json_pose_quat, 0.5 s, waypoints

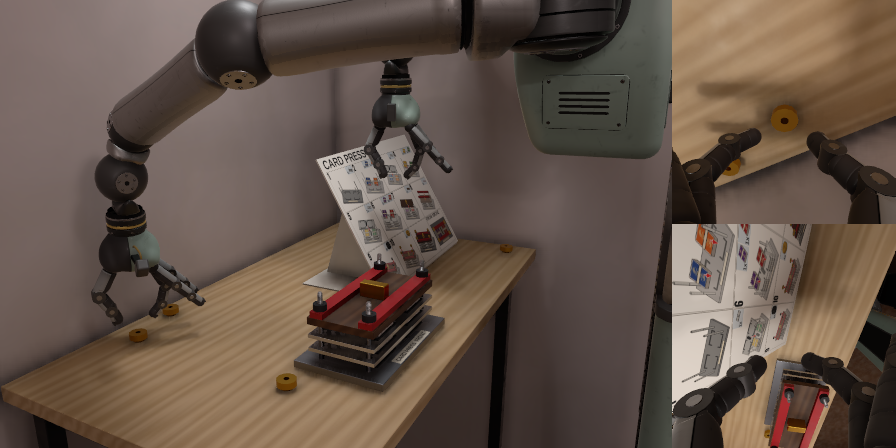R 412 -131 1040, 0 -1 -100, -97 -25 1, 31, tips 0 -25 145, 23 96 135, 0 23 147, -23 102 129. L 695 293 852, 9 -6 -99, 57 82 0, 40, tips 0 30 145, 23 -102 130, 0 -28 147, -23 -102 130. Base. Camera -41 919 1250, 47 -84 -27, -87 -48 -2
{"right": {"position": [0.412, -0.131, 1.040], "rotation": [0.003, 0.790, -0.613, 0.000], "gripper": 0.031, "thumb": [0.000, -0.025, 0.145], "index": [0.023, 0.096, 0.135], "middle": [0.000, 0.023, 0.147], "ring": [-0.023, 0.102, 0.129]}, "left": {"position": [0.695, 0.293, 0.852], "rotation": [0.052, 0.298, 0.953, -0.016], "gripper": 0.040, "thumb": [0.000, 0.030, 0.145], "index": [0.023, -0.102, 0.130], "middle": [0.000, -0.028, 0.147], "ring": [-0.023, -0.102, 0.130]}, "base": [0.000, 0.000, 0.000]}

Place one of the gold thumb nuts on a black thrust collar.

{"right": {"rotation": [0.004, 0.790, -0.613, 0.003], "index": [0.023, 0.100, 0.132], "ring": [-0.023, 0.102, 0.130]}, "left": {"position": [0.696, 0.293, 0.818], "rotation": [0.053, 0.299, 0.953, -0.016], "thumb": [0.000, 0.031, 0.145], "middle": [0.000, -0.028, 0.146], "ring": [-0.023, -0.102, 0.129]}}
